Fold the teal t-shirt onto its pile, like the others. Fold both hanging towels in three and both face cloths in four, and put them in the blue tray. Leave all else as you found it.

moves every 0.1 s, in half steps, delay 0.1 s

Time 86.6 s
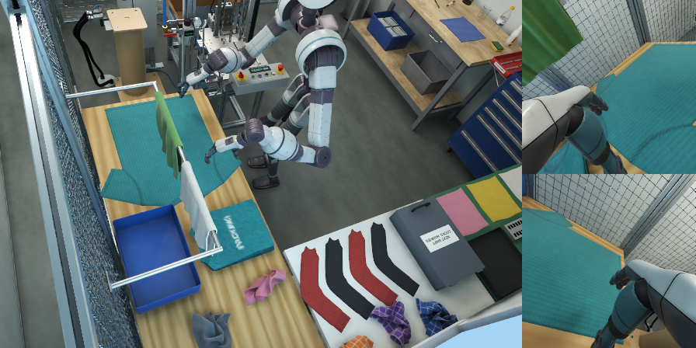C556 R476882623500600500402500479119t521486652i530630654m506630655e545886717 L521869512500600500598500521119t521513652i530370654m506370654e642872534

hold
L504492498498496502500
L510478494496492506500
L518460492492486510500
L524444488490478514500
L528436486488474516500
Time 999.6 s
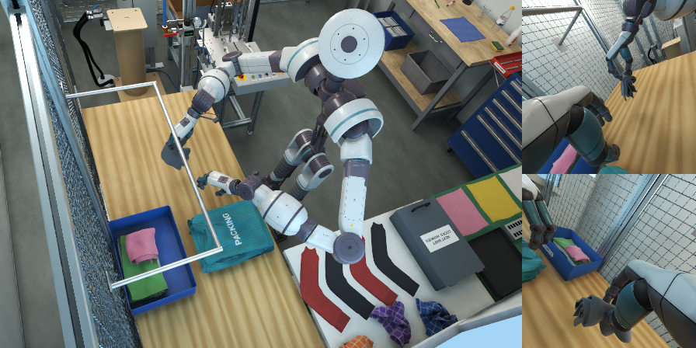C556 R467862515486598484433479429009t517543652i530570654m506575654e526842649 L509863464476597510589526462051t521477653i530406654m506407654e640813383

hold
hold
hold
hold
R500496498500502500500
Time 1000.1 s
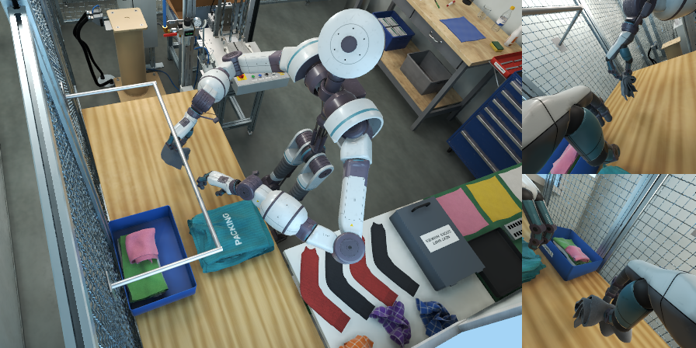C556 R467862515485598485433479429009t517543652i530570654m506575654e526842649 L509862464476597510589526462051t521477653i530406654m506407654e640813383

hold
hold
hold
hold
hold
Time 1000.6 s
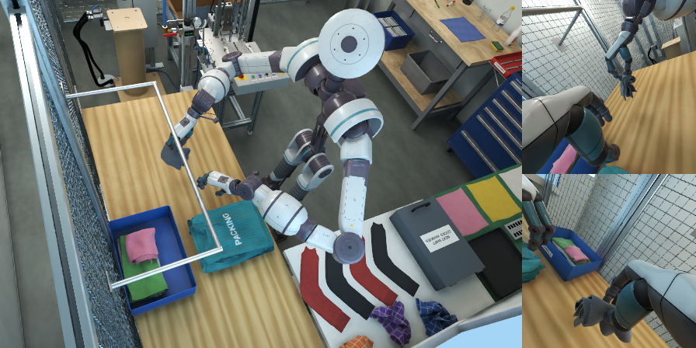C556 R467862515485598485433479429009t517543652i530570654m506575654e526842649 L509863464476597510589526462051t521477653i530406654m506407654e640813383

hold
hold
hold
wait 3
B500500501
B501504508
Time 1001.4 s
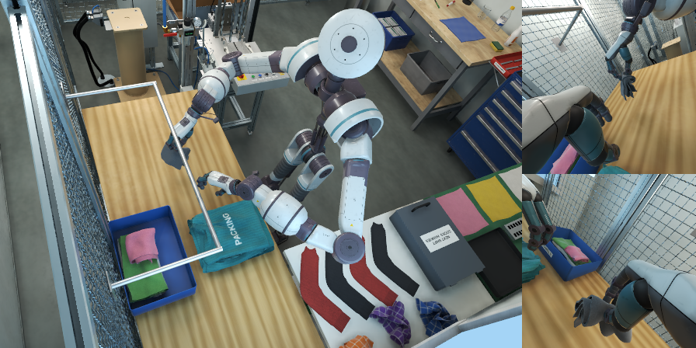C556 R467862515485598485433479429009t517543652i530570654m506575654e526842649 L509862464476597510589526462051t521477653i530406654m506407654e640813383

B503511523
R500500496 L500500496502500500500 B504519539
Ri499487495 B506525553
B507530563
B507533568
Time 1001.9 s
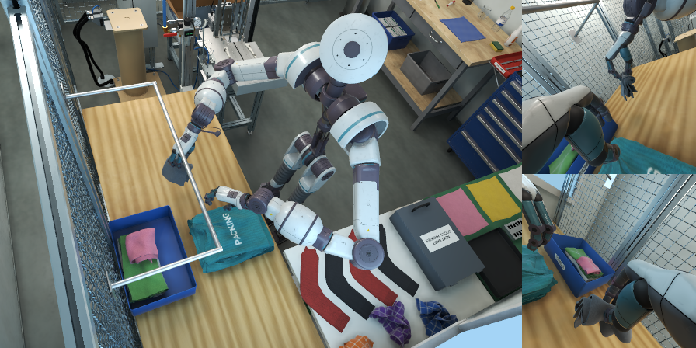C556 R474862487488598483442479421009t517543652i530570654m506575654e517842631 L522862442475597507593526473051t521477653i530406654m506407654e657813378

B507534569
B506532566
B506528559
B505522547
B503515533
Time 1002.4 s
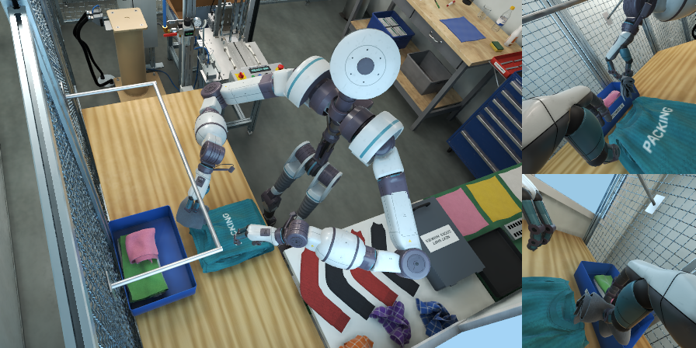C556 R497862435492598481462479410009t519543652i530571654m506574654e504842584 L554862402474596502596527496051t521477653i530406654m506407654e701813373

L496500506 B501507516
hold
hold
hold
hold
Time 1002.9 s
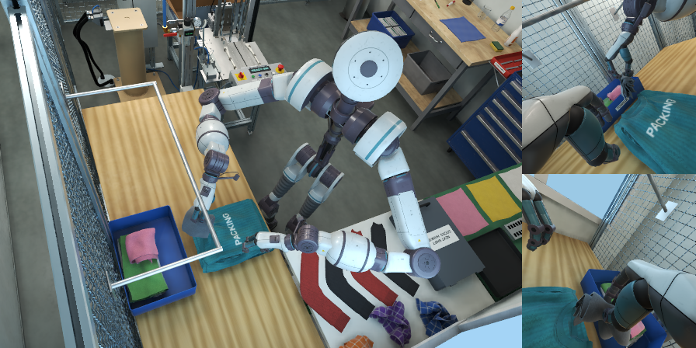C556 R501862428493598480466479408009t519543652i530571654m506574654e503842573 L560862398474596500596526500051t521477653i530406654m506407654e712813374

hold
hold
hold
hold
hold
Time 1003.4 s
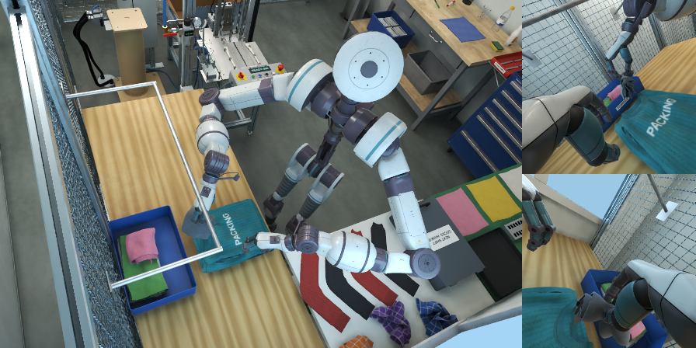C556 R502862427493598480466479408009t519543652i530571654m506574654e503842573 L560862397474596500596526500051t521477653i530406654m506407654e712813374

hold
hold
hold
R494496490498504502500 L492496486
R488492480496508502500 L482492472
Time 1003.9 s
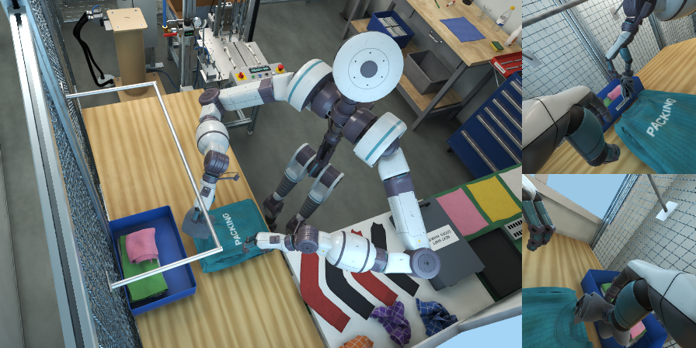C556 R501862427492598480466479409009t519543652i530571654m506574654e503842573 L560863397474596500596526500051t521477653i530406654m506407654e712813374

R482490466494510504500 L473490452500500502500
R477490458494514504500 L467490440
R477490454492516506500 L463488434500500502500
R475490454492516506500 L461488436
R473490456492516506500 L461488438498500504500
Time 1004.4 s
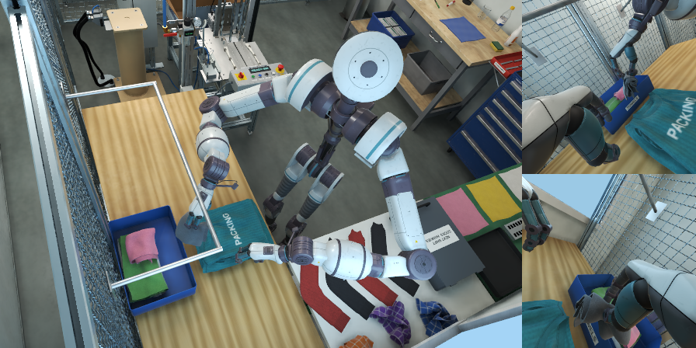C556 R496859417487596476456472414009t519543652i530571654m506574654e504847564 L552860383473596501596527500051t521477653i530406654m506407654e707812372

R471490456490518506500 L461488438
R473494454490518508500 L461488438
R473496454490518508500 L459488435500498502500e460492490
R471496456490518508500 L457490437500498504500e458494489
R469498458490518508500 L457490437
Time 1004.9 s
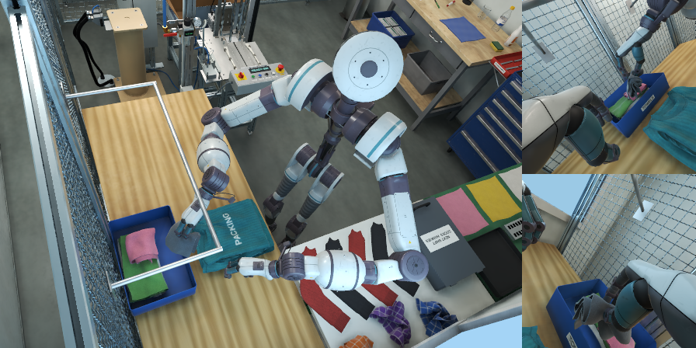C556 R488857405478593471445464425009t518543652i530571654m506574655e509852551 L541856366471596501596529500051t521477653i530406654m506407654e697811369

R467500458490520508500e517514454 L457492441498500502500
R465498458490520508500e517512452 L455486441
R465498458490518510500e521512452 L453488441498500502500
R467506458492518510500e525516452 L453494443500498502500
R465504458492518512500e525512450 L453490441500498504500
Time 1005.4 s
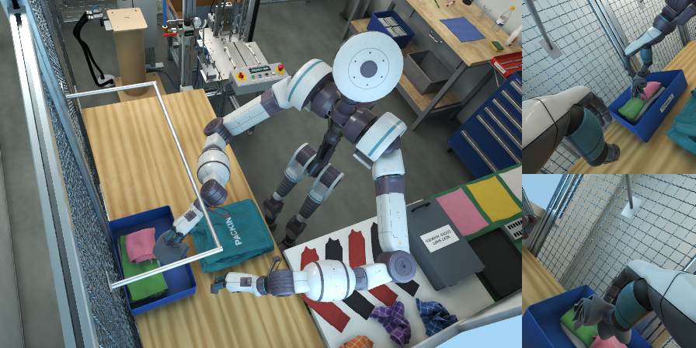C556 R478857393467589469436455438008t517543652i530570654m506574655e513856539 L529854351469595501595531499051t521477653i530406654m506407654e684811367

R462506460492520514500t506518495e525510452 L453490443
R460512460490520514500e525510452 L451492445498500502500
R458512459490520512500m501492497 L449492445
R456516461492520512500 L447492445498498502500
R456516461492520514500t506518494i500486495 L447490447
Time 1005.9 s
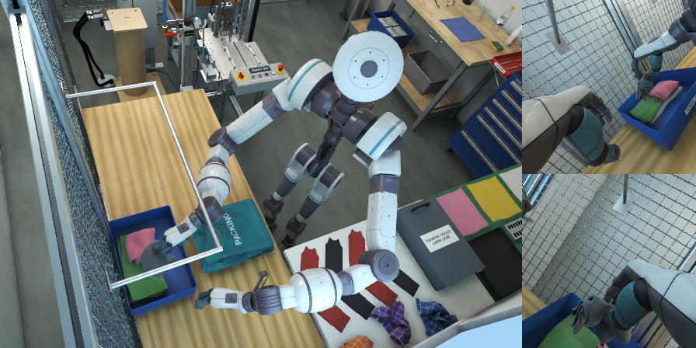C556 R467859383453583469432444453008t517544652i530570654m506574655e519858525 L516852336468595501595532499051t521477653i530406654m506407654e667811368

R456520461490520514500 L445490449
R456522463490520514500t506519494e521496448 L447492451498500502500
R462518472492516512500e515492456 L454494461
R472514480494512510500m500492497 L468496472498498502500
R486508490 L484494486
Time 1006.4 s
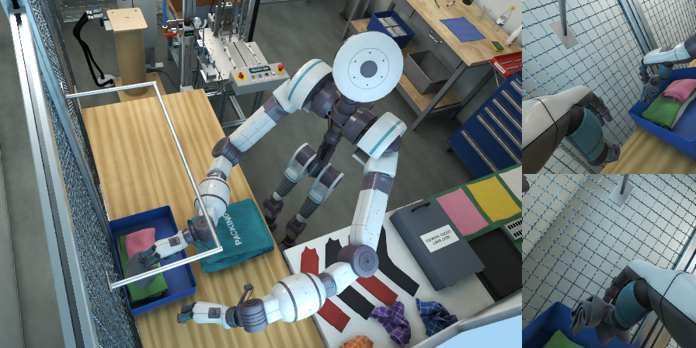C556 R456864374441576472431435468007t517544652i531569654m506574655e525857512 L502850324466594501594534499051t521477653i530406654m506407654e647811371

R498502498 L496500496
R500498502
hold
hold
hold
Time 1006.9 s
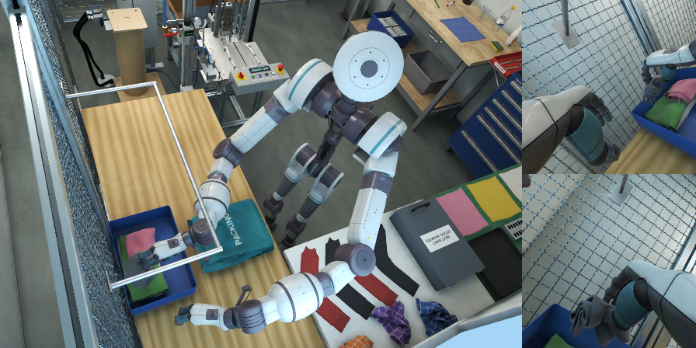C556 R455864373439574473432433470007t517544652i531569654m506574655e526857509 L501849323466594500594534500051t521477653i530406654m506407654e644810372

hold
hold
L500496500
hold
hold
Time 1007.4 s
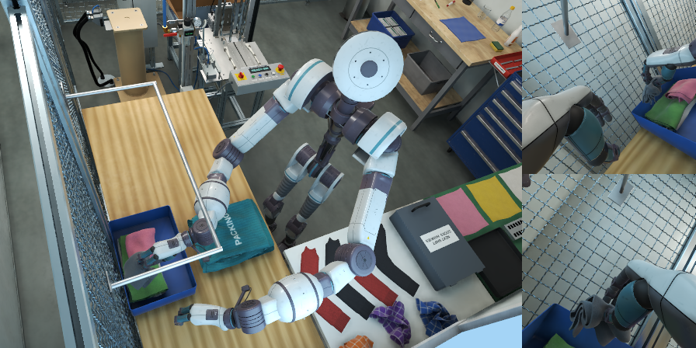C556 R455864373439574473432433470007t517544652i531569654m506574655e526857509 L501849323466594500594534500051t521477653i530406654m506407654e644810372

hold
hold
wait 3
R494502498500502500500
R490506496
R484510494
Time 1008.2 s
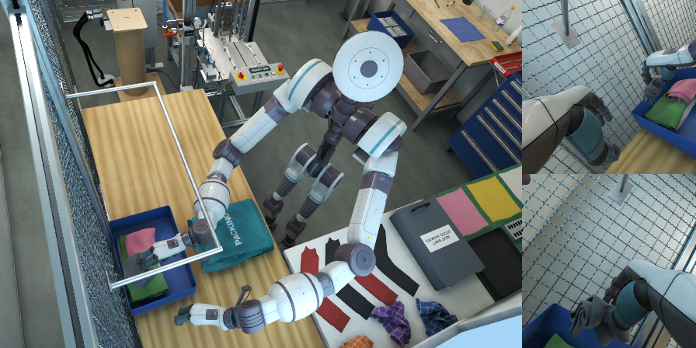C556 R454865373439574473432433470007t517544652i531569654m506574655e526857509 L501849323466594500594534500051t521477653i530406654m506407654e644810372

R482514492
R480516490
R480516490500502500500
R480518490
R480518492
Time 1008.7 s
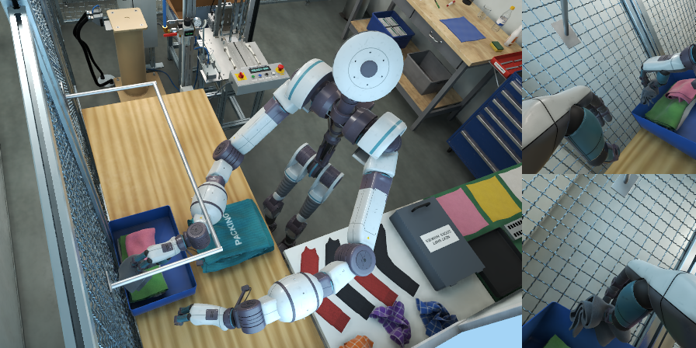C556 R449869370439574474432433471007t517544652i531569654m506574655e526855506 L501849323466594500594534500051t521477653i530406654m506407654e644810372

R480516492
R482516492498502500500m500492496 L500500500
R482520494
R484524494500502500500
R486522494
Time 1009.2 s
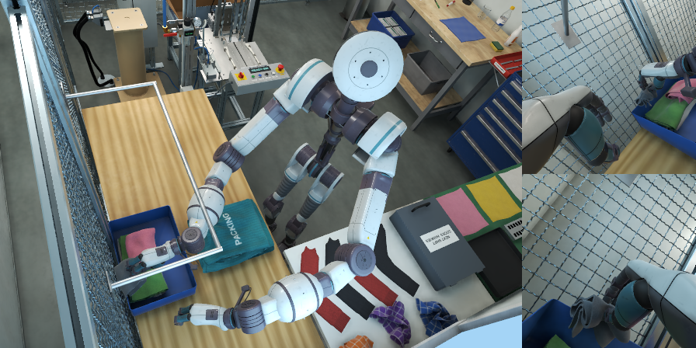C556 R444874368438574474431433472007t517544652i531569654m506574655e527853502 L501849323466594500594534500051t521477653i530406654m506407654e644810372

R488522494500502500500
R486524496
R488524496
R492524498500502500500
R498526498500502498500e500498492
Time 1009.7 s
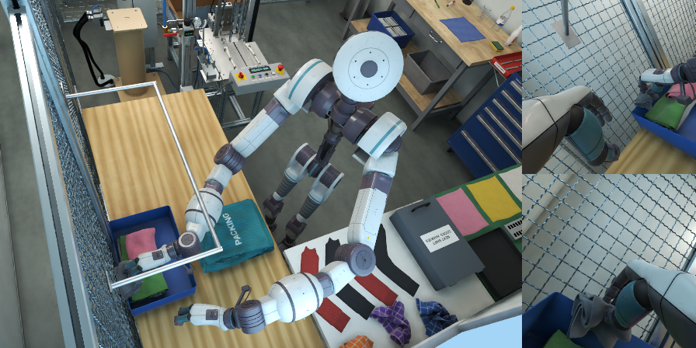C556 R440880367438575475431433472007t517544652i531569654m506573655e528852499 L501849323466594500594534500051t521477653i530406654m506407654e644810372

R506526500500502496500e500500498
R510526504502500494500e504506502
R512522504502500492500
R514518506504500490500
R516518506506500488500
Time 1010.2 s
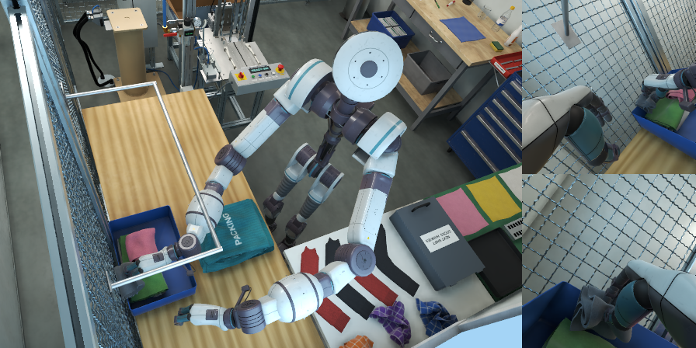C556 R442887368442578477428437472007t517543652i531569654m506573654e529853498 L501849323466594500594534500051t521477653i530406654m506407654e644810371

R514514506506500484500
R514512504506500482500
R514510504508500482500
R514508506508500482500
R512504506506500482500
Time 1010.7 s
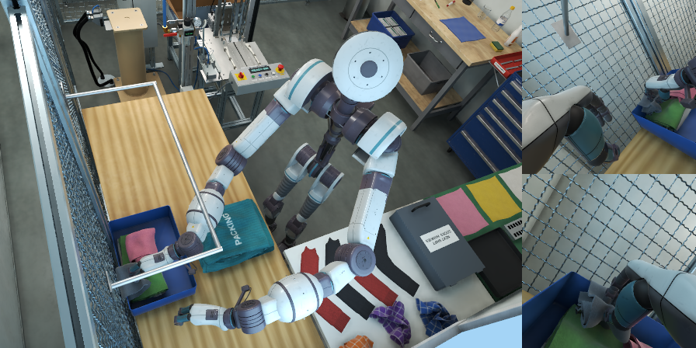C556 R447891369454587482419450468007t517543652i531568654m506573654e529854498 L501849323466594500594534500051t521477653i530406654m506407654e644810371

R510504506506500482500
R512504504508500482500
R510502504508500482500
R512502502506500482500
R510504504506500482500
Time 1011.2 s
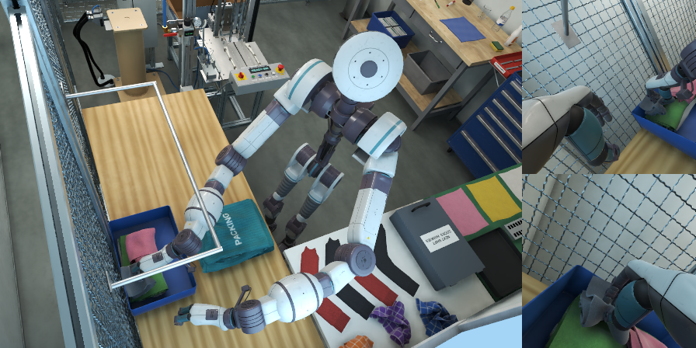C556 R450893371468594488413466465007t517543652i531568654m506572654e529852497 L501849323466594500594534500051t521477653i530406654m506407654e644810371

R512502504508500482500
R510502504508500482500
R512502502508500482500
R510504504508500482500
R510500504506500482500
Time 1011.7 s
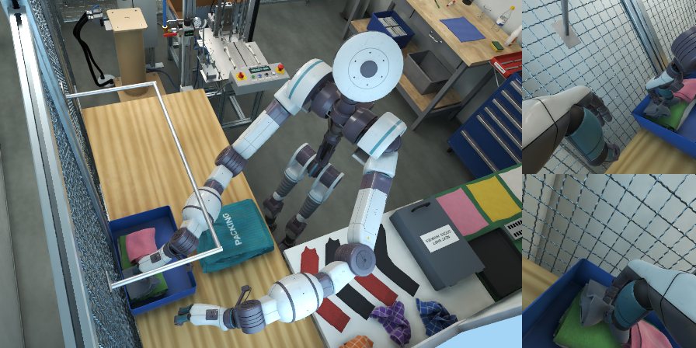C556 R454894372484598494409483463006t518543652i531568654m506572654e529850494 L501849323466594500594534500051t521477653i530406654m506407654e644810371

R508500504506500484500
R506500502504500488500
R504500502
hold
hold
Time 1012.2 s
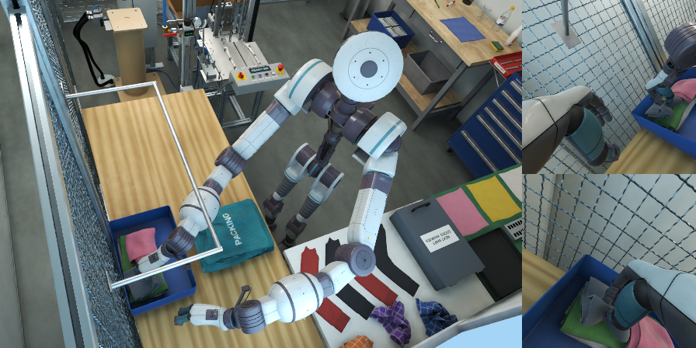C556 R456894373494600497407493463006t518543652i531568654m506572654e528847492 L501849323466594500594534500051t521477653i530406654m506407654e644810371

hold
hold
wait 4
R500502500
hold
hold
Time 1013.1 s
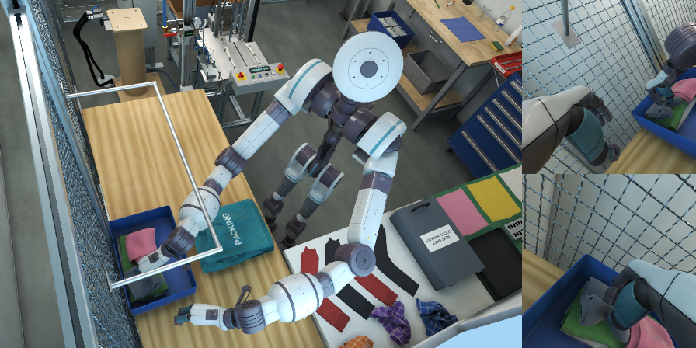C556 R456894373493600497407493463006t518543652i531568654m506572654e528848492 L501849323466594500594534500051t521477653i530406654m506407654e644810371

hold
R502498502502502496500
R504498502504502492500
R504498502506500490500
R506500502506500486500
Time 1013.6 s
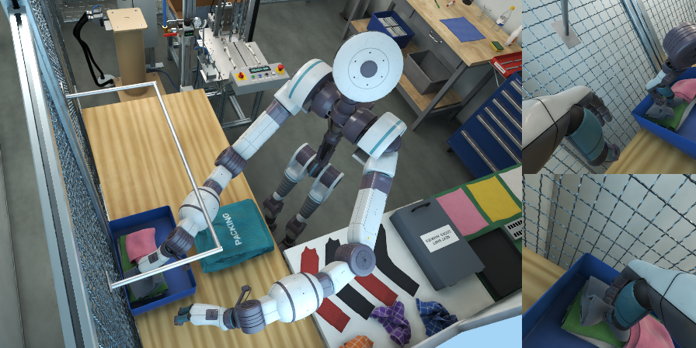C556 R457894374497600499407497463006t518543652i531567654m506572654e528847491 L501849323466594500594534500051t521477653i530406654m506407654e644810371

R506500502506500484500
R506500502506500484500
R506502502506500484500
R506502500506500484500
R504504502506500488500
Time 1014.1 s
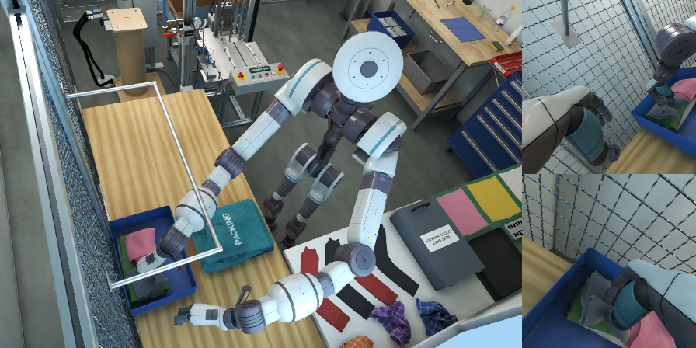C556 R459895374511599505408512464006t518543652i531567654m506571653e528842486 L501849323466594500594534500051t521477653i530406654m506407654e644810371

R502504500504500492500
hold
R500500500500500498500
hold
hold
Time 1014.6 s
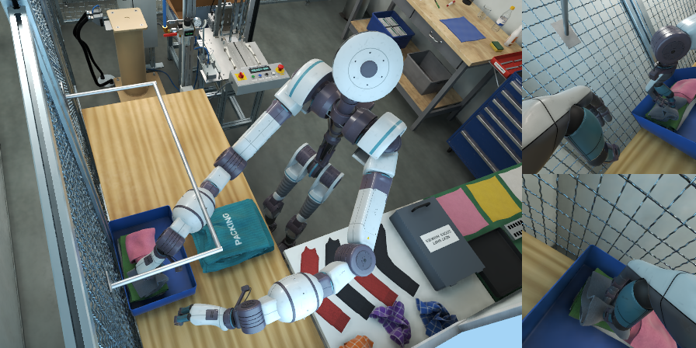C556 R460895375516598507408517464005t518543652i531567654m506571653e527839484 L501849323466594500594534500051t521477653i530406654m506407654e644810371

Rm500494498
hold
R502504500
R502510500t505520494i499488496
R500512500
R498512500m501494498
R500510500t505521493i499488495m501493498
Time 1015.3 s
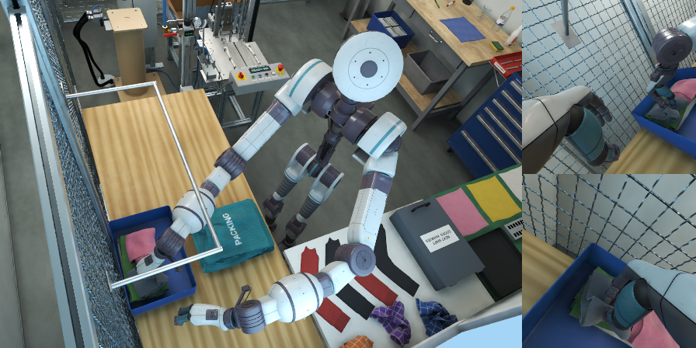C556 R460897375516598507408518464005t518543653i531567654m505571654e528839484 L501849323466594500594534500051t521477653i530406654m506407654e644810371

R500512500t505522493i499487495
R500500500
R500492500
Ri498487495m500493497
hold
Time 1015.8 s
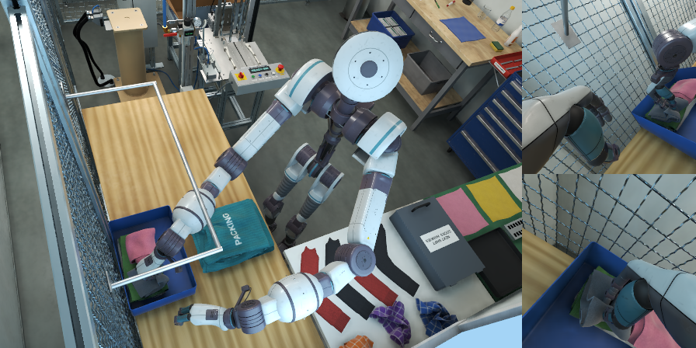C556 R460898375516598507408517464005t519543653i531566654m506570654e528840484 L501849323466594500594534500051t521477653i530406654m506407654e644810371

Rt505523492
hold
hold
R500498500t505516495i500494497m500498499
Rt504495500i500514501m500515501
Rt503474500i500530501m500523500
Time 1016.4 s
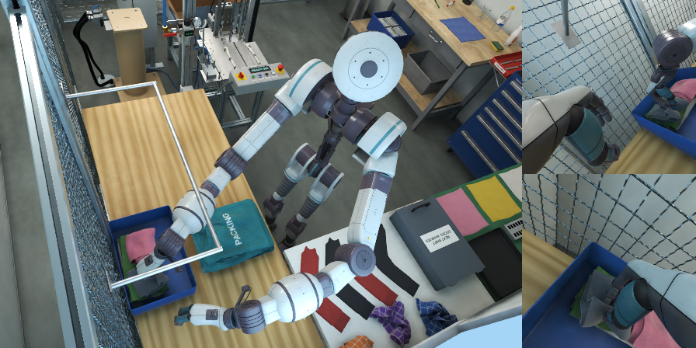C556 R460898375516598507408518464006t518543653i530567654m505571654e528840484 L501849323466594500594534500051t521477653i530406654m506407654e644810371

Rt503469500i499534500m500528500
Rt501473499i500525499m500521499
Rt500489499m500512500
Rt500497500i500503500
hold
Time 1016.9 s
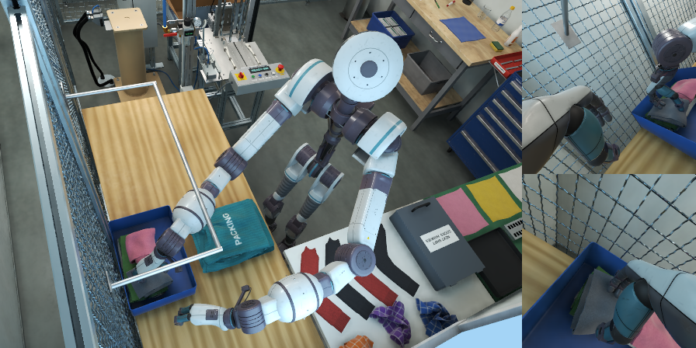C556 R460898375516598507408518464071t521512653i530603654m505603654e528839484 L501849323466594500594534500051t521477653i530406654m506407654e644810371

hold
Rt500501500
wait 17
R500494500498500504500
R502486500498500506500
R502476502496500508500
R502466502496498510500
R502464502494500512500
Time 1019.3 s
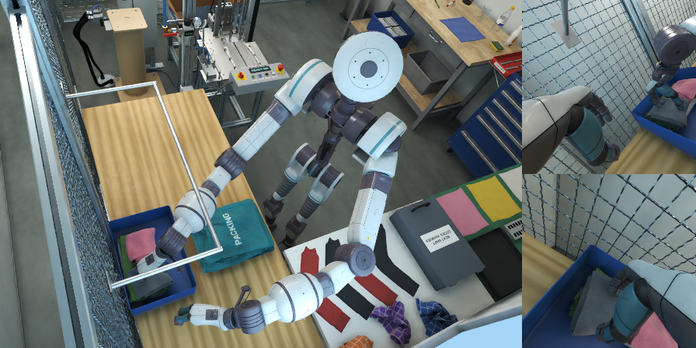C556 R460895375512599505408513464070t521513653i530603655m505603654e528842486 L501849323466594500594534500051t521477653i530406654m506407654e644810371

R502466502494500516500
R502466502494500516500
R504464502496500514500
R502464502496500512500
R500464502496500512500
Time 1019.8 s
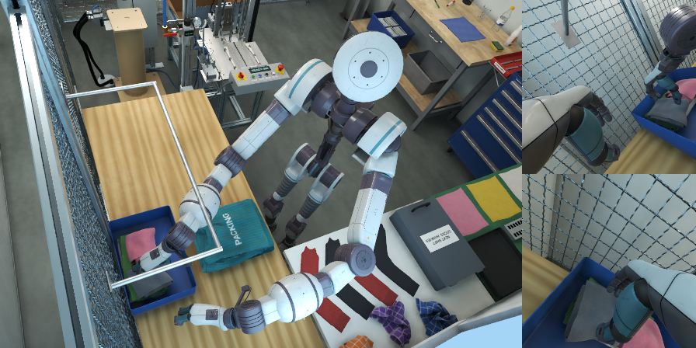C556 R460885375499600500407499463070t521513653i530603655m505603654e528847491 L501849323466594500594534500051t521477653i530406654m506407654e644810371

R500472502496500508500
R500480502498500506500
R500490500
hold
hold
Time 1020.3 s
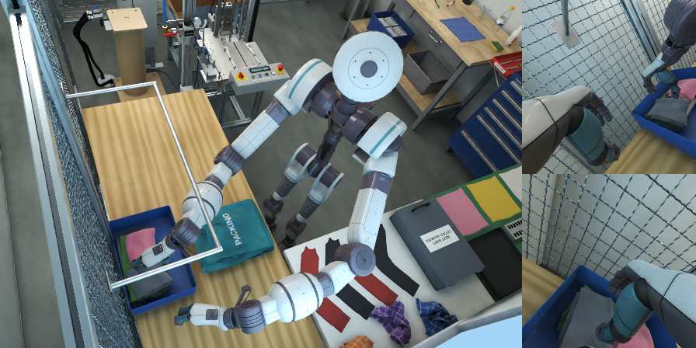C556 R460878375492600497407491463070t521513653i530603655m505603654e527848494 L501849323466594500594534500051t521477653i530406654m506407654e644810371

hold
R498498504502492502500t500503500i500498500m500498500
R494498508502486502500t500502500i500499500m501500500
R488496514504478504500t500507500i500496500m500498500
R484496518506470504500t500501500i500499500
